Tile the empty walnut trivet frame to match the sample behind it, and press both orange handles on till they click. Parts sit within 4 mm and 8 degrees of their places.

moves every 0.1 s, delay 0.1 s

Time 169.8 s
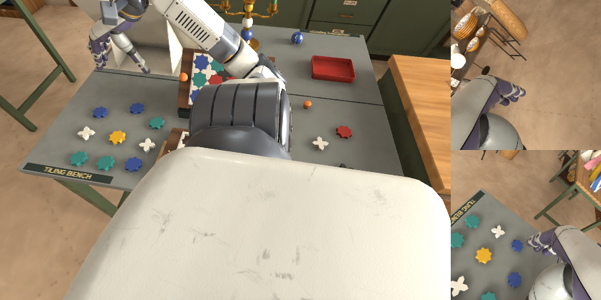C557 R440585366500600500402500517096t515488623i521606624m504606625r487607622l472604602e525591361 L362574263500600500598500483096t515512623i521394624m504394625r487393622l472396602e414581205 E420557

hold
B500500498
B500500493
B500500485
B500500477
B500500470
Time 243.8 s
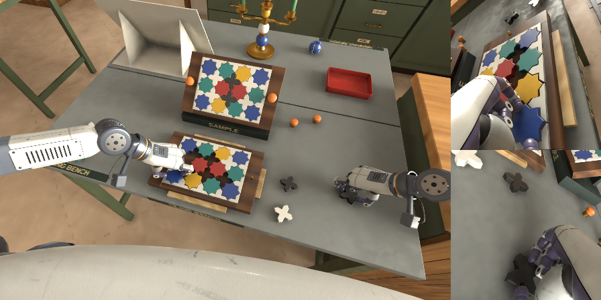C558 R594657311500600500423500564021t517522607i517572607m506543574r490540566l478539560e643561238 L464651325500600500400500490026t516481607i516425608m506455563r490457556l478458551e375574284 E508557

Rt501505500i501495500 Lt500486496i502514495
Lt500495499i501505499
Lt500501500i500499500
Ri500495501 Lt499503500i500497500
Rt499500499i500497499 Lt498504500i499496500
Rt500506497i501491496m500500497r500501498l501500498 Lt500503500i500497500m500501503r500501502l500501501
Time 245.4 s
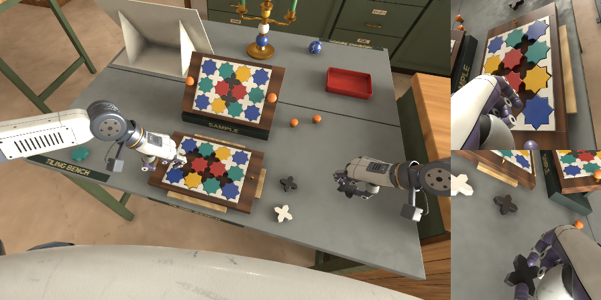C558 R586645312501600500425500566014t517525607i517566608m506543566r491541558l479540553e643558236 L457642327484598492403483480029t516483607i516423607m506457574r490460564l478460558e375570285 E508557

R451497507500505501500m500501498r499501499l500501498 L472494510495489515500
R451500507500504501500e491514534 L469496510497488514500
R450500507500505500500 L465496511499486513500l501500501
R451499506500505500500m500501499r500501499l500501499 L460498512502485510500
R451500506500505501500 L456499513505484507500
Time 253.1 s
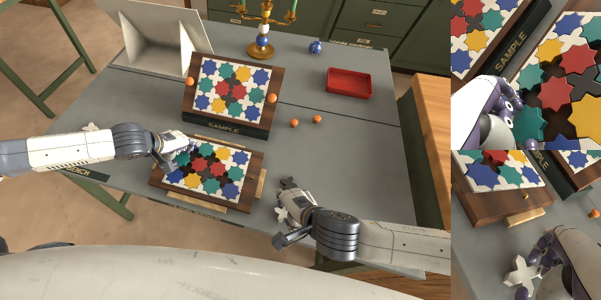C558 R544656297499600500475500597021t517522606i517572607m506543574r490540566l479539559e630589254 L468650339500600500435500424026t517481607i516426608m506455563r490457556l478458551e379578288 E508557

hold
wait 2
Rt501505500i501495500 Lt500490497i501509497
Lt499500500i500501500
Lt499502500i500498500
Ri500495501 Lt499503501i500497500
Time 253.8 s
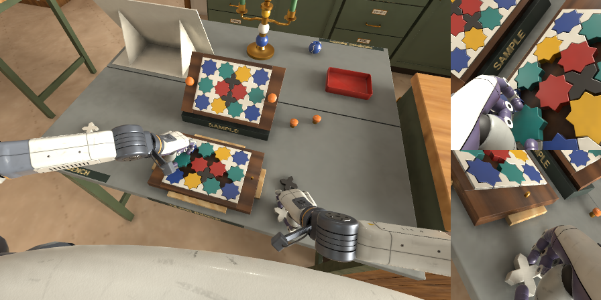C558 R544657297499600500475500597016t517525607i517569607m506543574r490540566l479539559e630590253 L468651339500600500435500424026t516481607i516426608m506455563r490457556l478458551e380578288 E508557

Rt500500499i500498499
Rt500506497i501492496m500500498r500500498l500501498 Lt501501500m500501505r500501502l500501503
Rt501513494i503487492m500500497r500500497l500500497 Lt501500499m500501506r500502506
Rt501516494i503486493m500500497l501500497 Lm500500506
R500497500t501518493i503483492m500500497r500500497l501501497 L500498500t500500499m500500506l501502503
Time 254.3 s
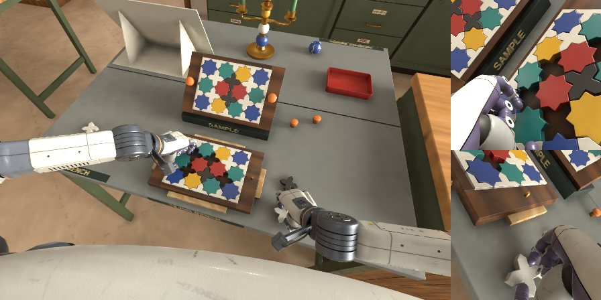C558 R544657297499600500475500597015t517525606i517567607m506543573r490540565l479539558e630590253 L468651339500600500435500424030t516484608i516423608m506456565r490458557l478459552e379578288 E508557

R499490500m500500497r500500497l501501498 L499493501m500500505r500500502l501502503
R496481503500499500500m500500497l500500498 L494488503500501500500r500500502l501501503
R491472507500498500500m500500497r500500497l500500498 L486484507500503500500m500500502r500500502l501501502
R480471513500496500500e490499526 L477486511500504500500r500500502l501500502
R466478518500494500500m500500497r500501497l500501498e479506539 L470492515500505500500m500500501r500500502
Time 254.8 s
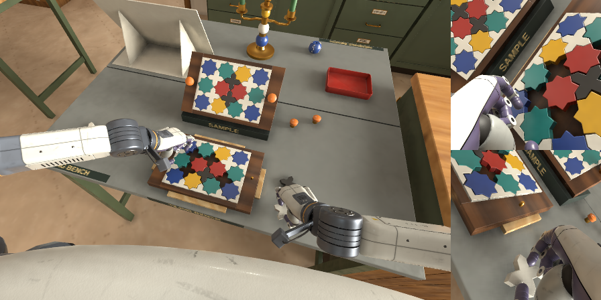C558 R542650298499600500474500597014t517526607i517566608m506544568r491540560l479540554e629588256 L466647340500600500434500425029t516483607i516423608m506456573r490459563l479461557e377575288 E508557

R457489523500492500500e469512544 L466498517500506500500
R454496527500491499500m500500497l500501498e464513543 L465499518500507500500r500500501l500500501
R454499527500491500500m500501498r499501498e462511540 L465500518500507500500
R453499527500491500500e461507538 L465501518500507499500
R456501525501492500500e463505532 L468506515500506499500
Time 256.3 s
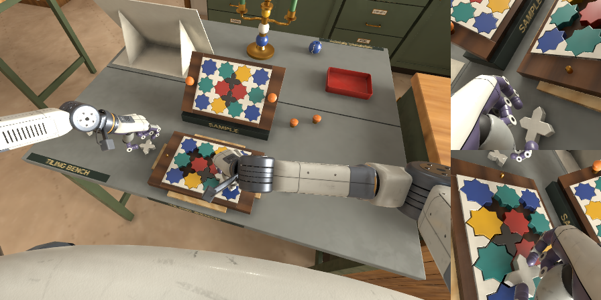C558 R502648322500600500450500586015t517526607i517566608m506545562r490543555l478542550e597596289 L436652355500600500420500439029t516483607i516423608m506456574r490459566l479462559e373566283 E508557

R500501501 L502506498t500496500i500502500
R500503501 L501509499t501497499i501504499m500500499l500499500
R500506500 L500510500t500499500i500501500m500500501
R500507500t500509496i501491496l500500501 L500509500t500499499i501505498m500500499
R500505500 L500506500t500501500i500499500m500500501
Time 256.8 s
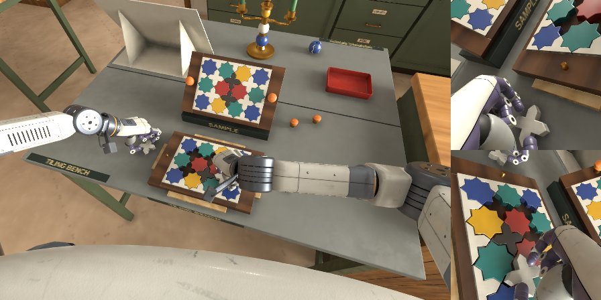C558 R502649322500600500449500586015t518526607i517567608m506545562r490544555l478542550e597596289 L436655354500600500420500439021t517478606i517428608m506456574r490459566l479461559e373568284 E508557

Li500499500
Ri502490495 L500500500
Rt500510496
hold
Rt500505498i501495498 Lt500495500i500505500
Rt501500500i500499500
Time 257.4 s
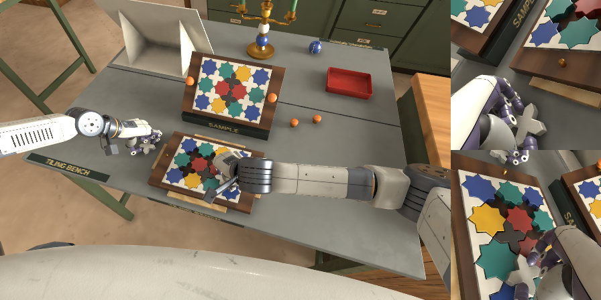C558 R502651322500600500449500586015t517526607i517567608m506545562r490544555l478542551e597597288 L437657354500600500420500439022t517479606i517428607m506456575r490459566l478461559e374568284 E508557

Rt500498500i500502500
Rt500496500i500503500 Lt501498500i501505500
Lt500501499i500502499m500500499
Rt499499500i499503500m500499505r500499502l500500502 Lt501494497i502508496m500500497r500500498l500500499
Ri499501499m500498507r500498506l501498505 Lt501487495i502513494r500500497l501500497
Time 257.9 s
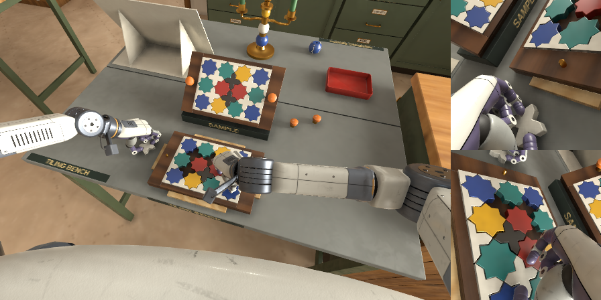C558 R502651322500600500449500586020t518522607i517569608m506545562r490544555l478542551e597597288 L437657354500600500420500439016t517475606i517434607m506456574r490459566l478461559e374568284 E508557

Rm500499508r500498504l501497505 Lt502484494i503514493m500500497
R501497500t500501499m500499507r500498506l501498505 L500497500t501484494i502515494m500500497r500500497
R503491500r500499505l500500503 L501491500t501485494m500500497r500500497l501499498
R511486500500501500500m500500503r500499505l500500503 L504482499500501500500t501490496i502511496m500500497l501500498e497490499
R522484499500503500500r500500502 L509474498t500491496i502510495m500500497r500500497l500500498
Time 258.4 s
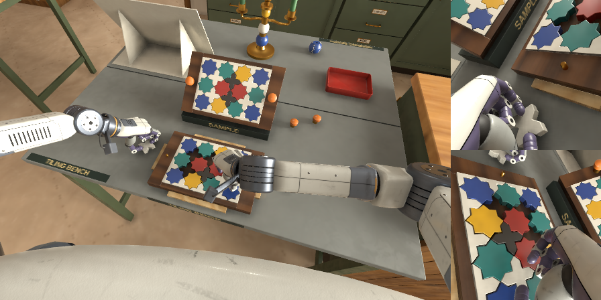C558 R503648322500600500449500586018t517523606i517570608m506543573r490540564l478540558e598596288 L437654354500600500420500440015t517474607i517434608m506456569r490459561l479460555e373568284 E508557

R534487498500504500500r500500501 L518472496500502500500m500500497l500500498
R544493498500505500500r500500501l501500501e537485480 L531478492500504500500m500500497r500499497l500500498
R551499498500505500500e541483474 L540486489500506500500t500492497i501508496m500500497l500499498
R552501498500505500500e539483470 L545494489500506500500m500500497r500499498
R552501498499506500500e537482467 L547498488499506500500m500499498r500499498l500499499
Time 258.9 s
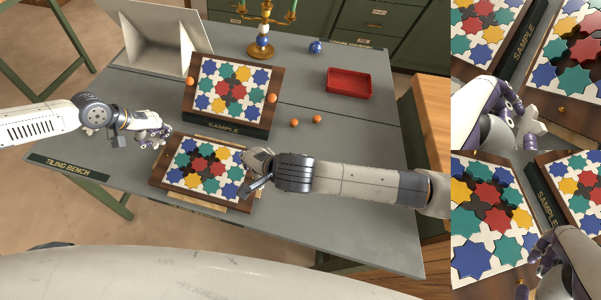C558 R521644321500600501455499590018t517524606i517570608m506544574r490540566l479539559e614590280 L449644351500600500417500444015t517474607i517434608m506456565r490459558l479460553e374565286 E508557

R551500498499506500500e534480466 L547500488499506500500l500499499
R547504498500505500500e530482467 L544503489500506500500
R542511498500504500500 L540506490500506500500
R532516498500503500500 L531510492500504500500
R518518499500502500500 L519513495500502500500
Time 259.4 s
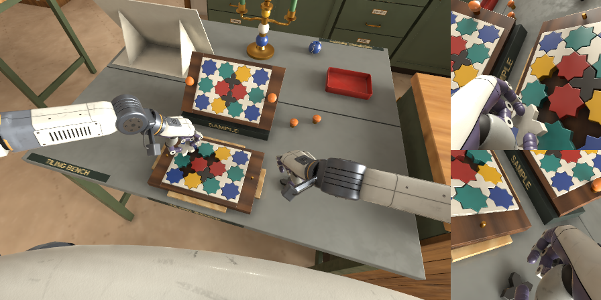C558 R548647320499600500465500594018t517524606i517570608m506544574r490540566l479539560e630581263 L474645345500600500411500454015t517474607i517434608m506455563r490458556l478459551e382571296 E508557

R507514500 L509511497
L502506499
R500501500 L500501500
hold
hold
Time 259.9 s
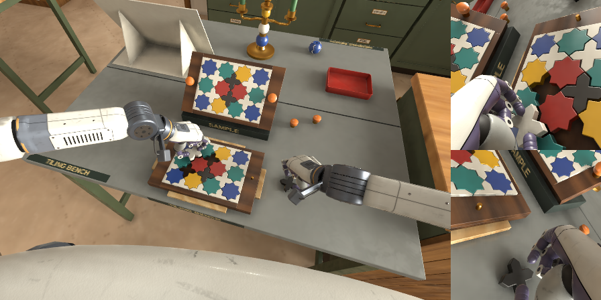C558 R551652320499600500466500594018t517524606i517570608m506544574r490540566l479539560e632581259 L477649344500600500411500455015t517474607i517434608m506455563r490458556l478459551e386575299 E508557

hold
R499502500t500498500i500502500 L500500501500501500500
R499505501500501500500
R500508501 L500502501
R501510500 L500505500
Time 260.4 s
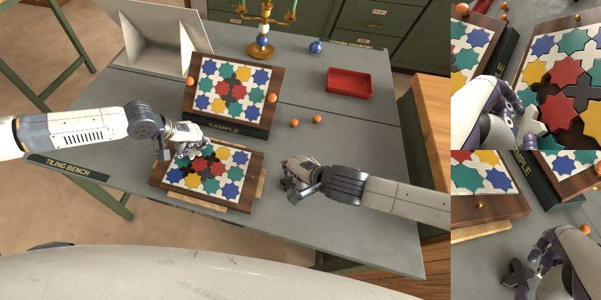C558 R551653320499600500466499594021t517522606i517572608m506544574r490540566l479539560e631582259 L477649344500600500410500456015t517474607i517434608m506455563r490458556l478459551e386575299 E508557

R500509499 L500506500
R500507500 L500506500
R500504500 L500504500
R500502500
hold
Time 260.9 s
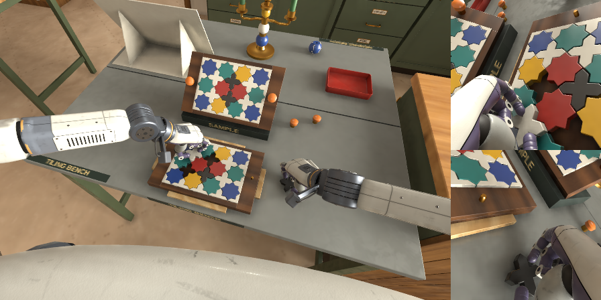C558 R551657320499600500466500594021t517522606i517572608m506544574r490540566l479539560e631584259 L477651344500600499410500456015t517474607i517434608m506455563r490458556l478459551e386576299 E508557

hold
Rt500505500i500495500 Lt500494497i501506497r500499500
Lt500498499i500502499
Lt500501500i500499500r500501500
Ri500495500 Lt500504501i500497500r500501500
Rt500499499i500497499
Rt501506497i502491496m500500498r500500498l500500498 Lt500501500i500497500m500500502r500500501l500501501
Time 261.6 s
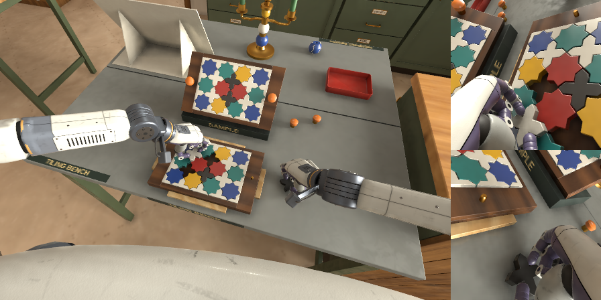C558 R551657320499600500466499594015t517526606i517568608m506544574r490540566l479539560e631584259 L477651344500600500410500456017t517475607i517433608m506455563r490458556l478459551e386576299 E508557

Rt501511496i502489494m500500497r500500497 Lt500499499m500501506r500502503l501502503
Rt501509497i502492496m500500497l501500497 Lm500500506r500501506l501502505
R500499500t500508498i501492497m500500497r500500497 L500499500m500500506r500501504l500501503
R500496500m500500497r500500497l501501498 L498494501m500500505r500500503l500500502
R499490501m500500497l500500498 L494487502m500501505r500500502l500500502
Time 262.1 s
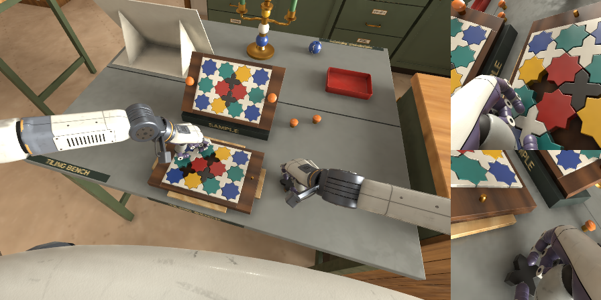C558 R551656320499600500466500594015t517525607i518567608m506544570r490540563l479539557e631584259 L477651344500600500410500456019t517476607i517430608m506456569r490460561l479461555e386576299 E508557

R497482501m500500497r500500497l500500498 L483484505500498500500
R493476502500499499500 L471485509500496500500r500500502
R484474505500498499500m500500497r500501497l500501498e496492517 L458490513500495500500r500500502l500500502
R476476508500498500500 L451496515500495500500r500500502
R470485511500498500500m500500497r500501498l500501498 L447500517500494500500r500500502
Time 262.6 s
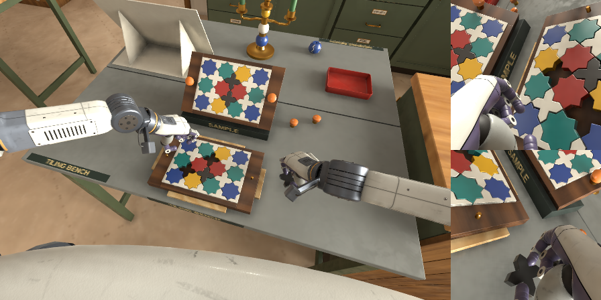C558 R548647321500600500465500594015t517526607i517566608m506544566r490540559l479540554e630581263 L466644348500600500412500452019t517476607i517430608m506457574r490460564l478461557e380570294 E508557

R466495511499497500500 L447501517500494500500l501500501
R464499512499496500500m500501498r500501498l500501498 L447500517500494500500
R465500512500497500500 L448501516500494500500
R464500512501497500500e473509527 L447501516500494500500
R464500511500497500500t500508496r499501499 L447500517500494500500
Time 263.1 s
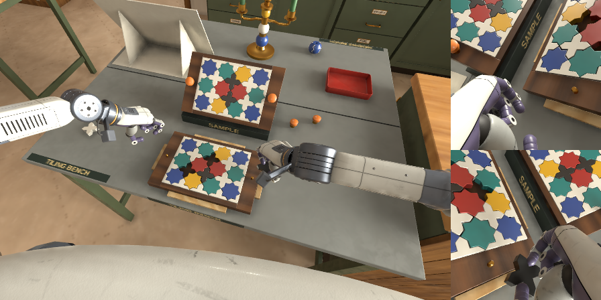C558 R531643327500600500460500592015t517526607i517566608m506545563r490542556l478542551e619586277 L438645356500600500418500443019t517476607i517430608m506457574r490460566l479461559e373565284 E508557

R464499512500497500500 L447500517500494500500
R465500512500497500500 L448501516500494500500e497495496
R464500512501497500500 L447500516500494500500
R464500512501497500500 L447499517500494501500
R464500512500497500500e469502519 L447500517500494501500
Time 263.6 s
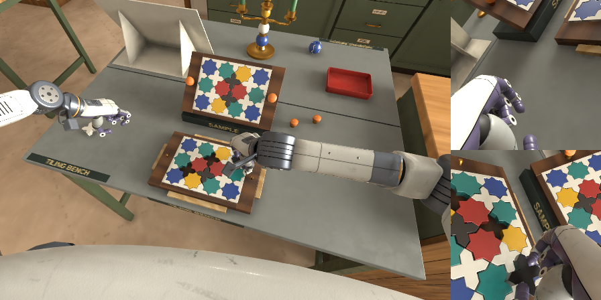C558 R512643333500600500455500589015t517526607i517567608m506545563r490542556l478542551e604590289 L410644365501600500425500434019t517476607i517430608m506457574r490460566l479461559e370562280 E508557

R466501511500497500500e470500518 L450502516500494500500
R469505510500497500500i502491496r500501500e472502513 L454507514500494500500
R473509509500497501500i501492497e475505509 L461513512500495501500
R482511506i502491496 L475517508
R491511503t501510495i502489495 L487517504
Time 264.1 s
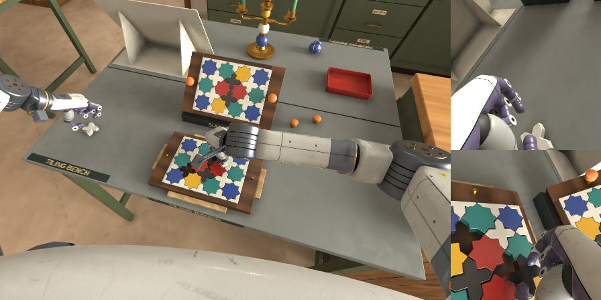C558 R495645339500600500450501587015t517526607i517567608m506545563r490543556l478542551e588591297 L385647373500600500432500427019t517476607i517430608m506457574r490460566l479461559e373566284 E508557

R497507501501500500500t501509496i502490496 L495510502501499500500
Rt500507497i501492497
Rt500507497 L500500499
hold
Lt499502500i499498500
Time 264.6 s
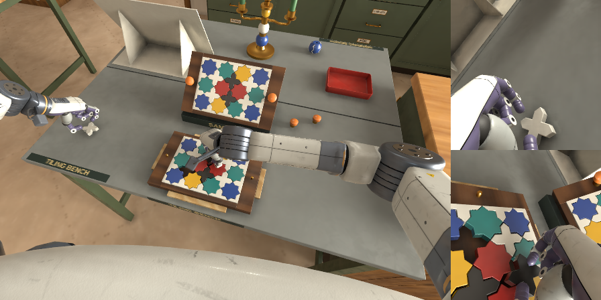C558 R492648340500600500450500587015t517526607i517567608m506545563r490543556l478542551e585593298 L382652374500600500433501426019t517476607i517430608m506457574r490460566l479461559e375569286 E508557

L501501500
R500500500500499500500 L501502499
R500502500 L501503498
R500505500 L501504499
R500506500 L501506500
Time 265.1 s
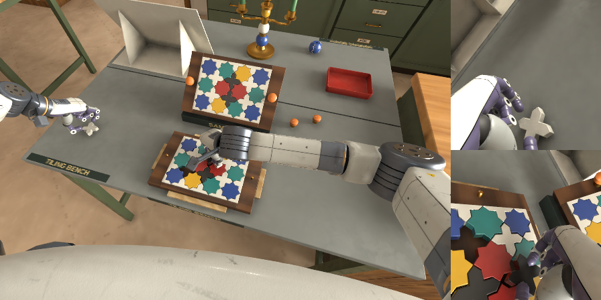C558 R492649340500600500449500586015t517526607i517567608m506545563r490543556l478542551e585593297 L382652374500600500433500426021t516478607i517428608m506457574r490460566l479461559e375569285 E508557

R500506500 L500509500
R500504500 L500509500
L500508500
hold
hold
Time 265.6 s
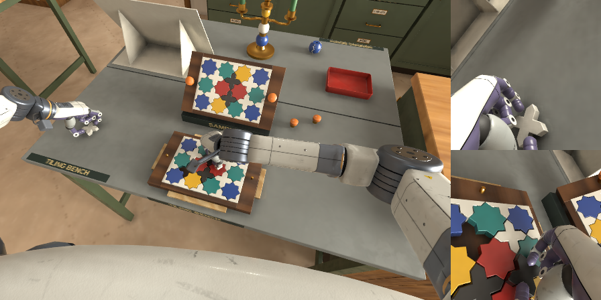C558 R492651340500600500449500586015t517526607i517567608m506545563r490543556l478542551e585594297 L382656374500600500433500426021t516478607i517428608m506457574r490460566l479461559e376572286 E508557

hold
Rt500504498i501496498 Lt501495500i501506500
Rt500500501i500499500
Rt500498500i500502500
Rt499495500i499505500 Li500506500
Rt499493499i499508499m500499503r500499502l500499501 Lt500499499i501504498
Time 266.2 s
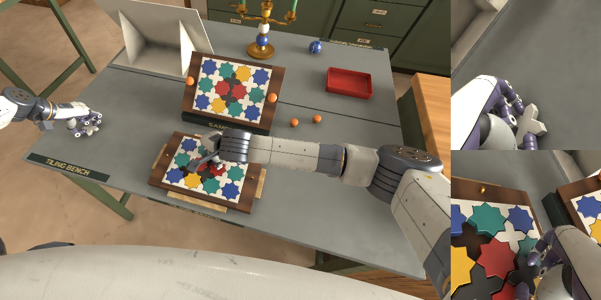C558 R492651340500600500449500586016t517525607i517567608m506545563r490543556l478542551e585594297 L382657374500600500433500426015t517475607i517432608m506457574r490460566l479461559e376572286 E508557

Rt499496500i499505500m500499507r500500504l501497503 Lt501493496i502510495m500500497r500500498l500500498
Ri500502500m500498507r500499505l501498505 Lt501485493i503514491r500500497
Rm500499507r500499503l500499503 Lt501484493i503515492m500500497l501500497
R501497500m500500505r500497504l500500502 L501497500t501482492i503518491m500500497r500500497
R502490500i500500499m500501504r500498504l500500502 L501490500m500500497r500500497l501500498
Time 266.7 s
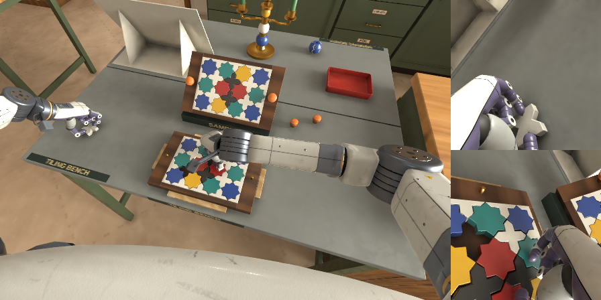C558 R492651340500600500449500586023t516520607i516574608m506543570r490542561l479539555e585594297 L382657374500600500433500426015t518475607i518434608m506457571r491460563l479461557e376572286 E508557

R509483499500501500500r500499505 L504481498m500500497l500500498
R519478498500502500500r500500502 L509472496500501500500m500500497r500500497l500500498
R533481498500504500500r500500502l501500502e529486494 L519471491500503500500
R545488499500505500500 L532478484500504500500m500500497r499500497l500499498
R552496501499505500500 L543487480500505500500
